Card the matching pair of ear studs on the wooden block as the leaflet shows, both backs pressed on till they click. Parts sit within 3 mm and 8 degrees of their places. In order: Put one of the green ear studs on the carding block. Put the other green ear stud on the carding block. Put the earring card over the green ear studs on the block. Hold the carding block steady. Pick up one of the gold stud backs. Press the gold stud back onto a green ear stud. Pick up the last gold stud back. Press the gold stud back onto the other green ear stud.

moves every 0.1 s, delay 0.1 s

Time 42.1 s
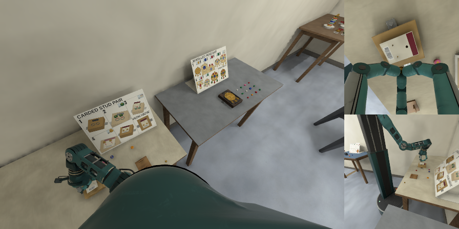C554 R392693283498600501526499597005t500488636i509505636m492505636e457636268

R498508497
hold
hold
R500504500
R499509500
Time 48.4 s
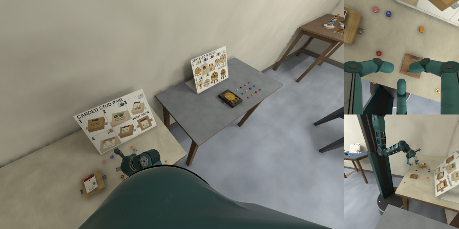C554 R446682302472592528591516539032t500475637i521512636m479512636e502648234

R532504511493517495500
R531504511493517495500
R531506510492516495500
R531507510492516495500
R532508510492517496500
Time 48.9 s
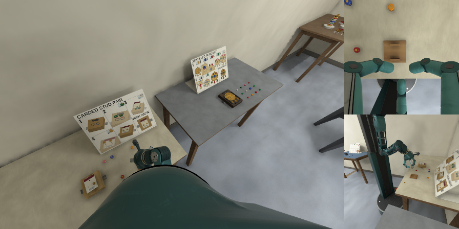C554 R464684307487597521599512507032t500475637i521512636m479512636e499648233

R531510510492517496500
R531512510492517496500
R530515509492516497500
R530518509492516497500
R527525508492513498500
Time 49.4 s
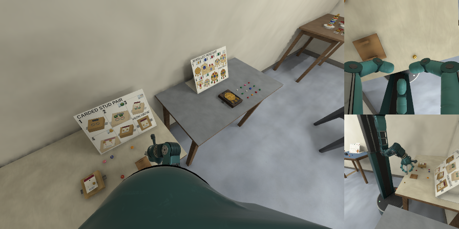C554 R481691312497600508597505475032t500475637i521512636m479512636e497649238

R523529506493510498500
R515526503496506499500
R507519501
R502510500
hold
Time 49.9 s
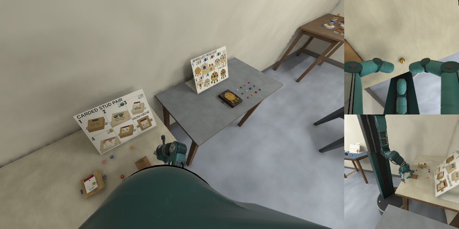C554 R489703314499600500593501463032t500475637i521512636m479512636e496649242

hold
hold
R500506501t500504499i498499500m502499500
R501512500t500507499i496498500m504498500
R501517500t500506500
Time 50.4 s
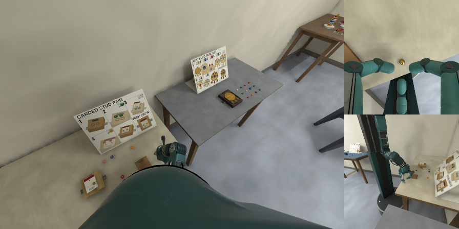C554 R489705314500600500593500463029t500478636i520512636m480512636e496649242

R500519500i496498500m504498500
R500517501t500503500i496498500m504498500
R500512500t500503500i496498500m504498500
R500506500t500503500i496498500m504498500
Rt500504500i496498500m504498500
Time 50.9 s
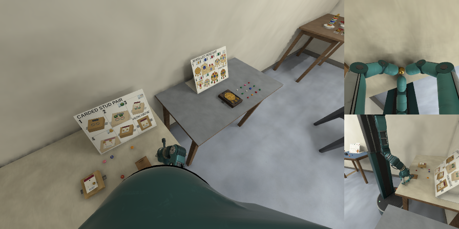C554 R489713314500600500593500463015t500485636i514508636m486508636e496649242

Rt500504500i496498500m504498500
R500500500t500504500i496498500m504498500
Rt500504500i496498500m504498500
Rt500502500i496498500m502499500
Rt500500499i499499499m502499499
Rt500502497i496498496m504498496
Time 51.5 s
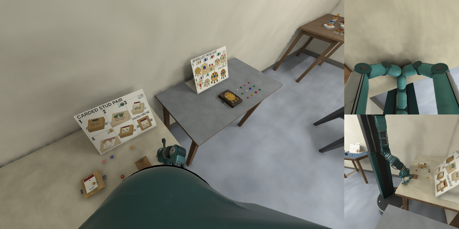C554 R489713314500600500593500463005t500489637i509505637m490506637e496649243

R500500500m505497496
R499495500m504498497
R498487499i497498498
R495477498501499500500
R489469496502497500500
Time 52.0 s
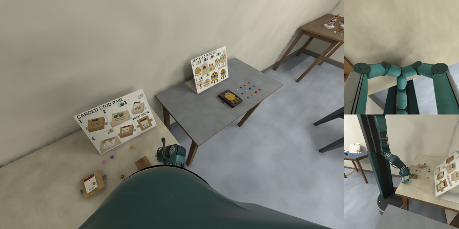C554 R489710314500600500593500463005t500489636i509505636m491505636e496649242

R479464492503494501500t500503499
R470464488505490501500
R464468486506487502500
R461474485506485503500
R459479485506484504500
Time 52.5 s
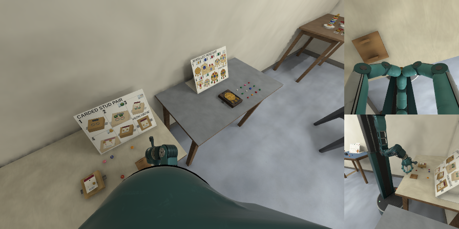C554 R475692309497600509598505479004t500489636i509505636m491505636e497649236

R457482484506484504500
R456485484505485505500
R456488484505485505500
R455491484504484505500
R453493484503484504500
